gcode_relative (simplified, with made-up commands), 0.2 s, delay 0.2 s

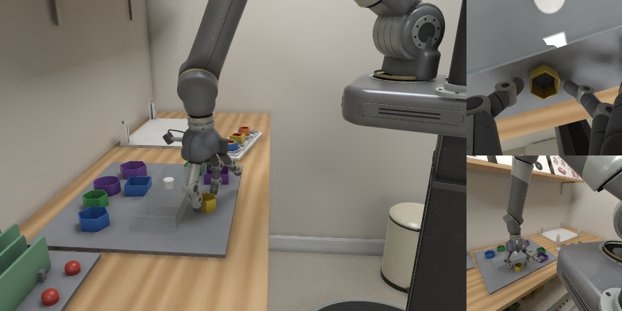R 449 265 50, 0 -6 -100, 3 -100 6, 61, tips 0 -44 176, 30 120 161, 0 41 178, -30 124 158. Camera -11 1010 472, 43 -83 -35, -89 -45 -1

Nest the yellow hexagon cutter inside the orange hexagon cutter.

G91 G1 X-0.3 Y-0.1 Z-0.7 A0.0 B0.0 C0.0 S53.9
M100 (thumb) 0.0 3.2 -0.9
M100 (index) 0.0 -1.7 1.6
M100 (middle) 0.0 -3.1 -1.0
M100 (ring) 0.0 -1.7 1.3
